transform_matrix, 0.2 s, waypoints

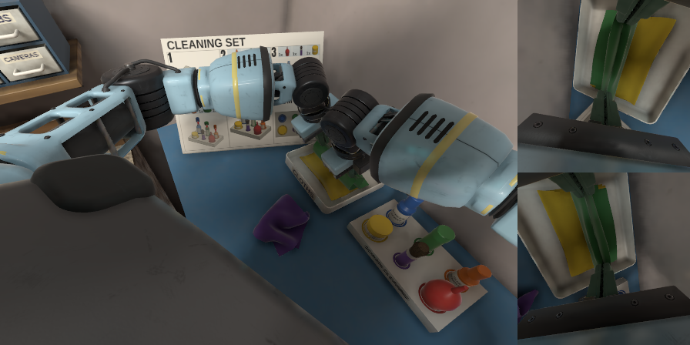R 592 60 59, 38 -18 -91, 81 -42 42, 2. L 649 164 59, 38 -19 -90, -80 42 -43, 2. Base. Head 36 52. Camera 188 44 484, 50 36 -79, 59 -81 0
right matrix: 0.457 0.806 0.377 0.592 0.889 -0.419 -0.181 0.060 0.012 0.418 -0.908 0.059; gripper: 0.002
left matrix: -0.460 -0.802 0.381 0.649 -0.888 0.419 -0.192 0.164 -0.005 -0.426 -0.905 0.059; gripper: 0.002
base: 0.000 0.000 0.000
head: 0.629 0.908

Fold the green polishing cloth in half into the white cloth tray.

right matrix: 0.459 0.805 0.376 0.581 0.888 -0.419 -0.188 0.064 0.006 0.420 -0.907 0.045; gripper: 0.000
left matrix: -0.459 -0.803 0.381 0.639 -0.889 0.417 -0.190 0.169 -0.007 -0.426 -0.905 0.046; gripper: 0.000
head: 0.627 0.908
